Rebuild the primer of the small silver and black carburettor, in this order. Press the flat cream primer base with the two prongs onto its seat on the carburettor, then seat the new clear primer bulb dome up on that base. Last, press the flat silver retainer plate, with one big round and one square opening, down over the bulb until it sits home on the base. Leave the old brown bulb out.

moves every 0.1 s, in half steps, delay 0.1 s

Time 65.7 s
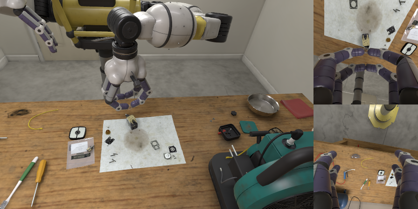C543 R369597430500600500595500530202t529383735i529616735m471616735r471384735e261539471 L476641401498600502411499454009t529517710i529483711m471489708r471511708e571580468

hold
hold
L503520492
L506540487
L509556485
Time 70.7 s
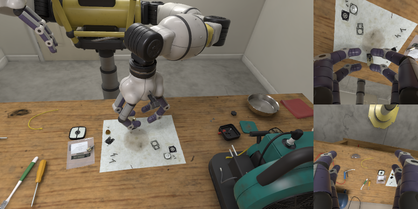C543 R369597430500600500595500530202t529383735i529616735m471616735r471384735e261539471 L494644380497600505411500455028t529527710i529473711m471474710r471526710e569584466

L553514442
L535522461495500495500
L517520483
L507510493
hold
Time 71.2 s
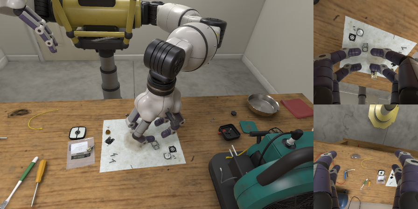C543 R369597430500600500595500530202t529383735i529616735m471616735r471384735e261539471 L506648367497600506411500455028t529527710i529473711m471474710r471526710e566585463

hold
hold
hold
hold
hold
L500512500
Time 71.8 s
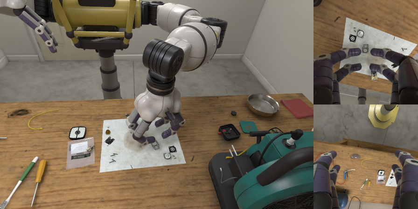C543 R369597430500600500595500530202t529383735i529616735m471616735r471384735e261539471 L507648367498600504411500455028t529527710i529473711m471474710r471526710e566585464

L500524500
L500540500
L500546500500498500500
L500552500
L502550498
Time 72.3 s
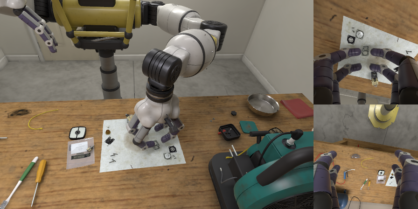C543 R369597430500600500595500530202t529383735i529616735m471616735r471384735e261539471 L506656367498600504411500455028t529527710i529473711m471474710r471526710e567589464

L502538498
L500526500
L498512500
hold
hold
